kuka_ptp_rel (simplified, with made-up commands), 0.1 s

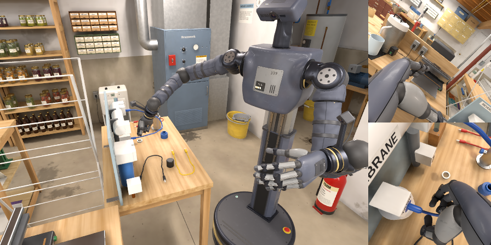R joints 34 67 -52 92 42 -76 152, 518 -505 139, 50 14 -86, -35 -87 -34, 8, tips 17 31 106, 18 64 108, 6 44 74, -10 40 66, -21 39 59. L joints 22 15 24 108 68 -74 37, 578 265 425, 29 -93 -24, -96 -28 -9, 96, tips 15 12 123, 21 -106 124, 4 -106 125, -13 -107 122, -28 -104 102. Torso joints 792. Base. Camera 1037 471 766, -59 -67 -45, -75 67 -1

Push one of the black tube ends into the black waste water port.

R: PTP_REL {A1 0.83, A2 0.73, A3 -0.62, A4 2.63, A5 0.11, A6 -1.23, A7 0.42}
L: PTP_REL {A1 -0.04, A2 -0.04, A3 -0.01, A4 -0.13, A5 0.01, A6 0.06, A7 -0.15}
